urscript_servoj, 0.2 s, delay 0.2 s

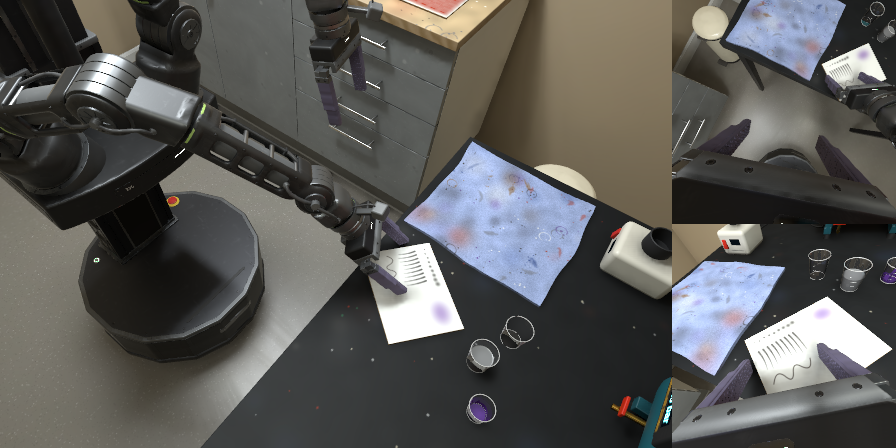R joints -29 69 -9 66 -27 13 15, 729 148 20, 59 32 -74, 50 -86 2, 110. L joints 98 -35 77 112 21 56 -17, 483 283 219, 25 5 -97, 20 -98 0, 110. Torso joints 470. Camera 895 -324 807, -34 48 -81, 79 61 3
servoj([-0.5100, 1.1973, -0.1513, 1.1591, -0.4652, 0.2206, 0.2682]) # right
rq_move(0) # right
servoj([1.7123, -0.6131, 1.3389, 1.9467, 0.3678, 0.9724, -0.2921]) # left
rq_move(0) # left
set_torso([0.470])

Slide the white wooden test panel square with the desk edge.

servoj([-0.5262, 1.2104, -0.1794, 1.1475, -0.4541, 0.2303, 0.2975]) # right
servoj([1.7163, -0.6128, 1.3425, 1.9442, 0.3678, 0.9732, -0.2915]) # left
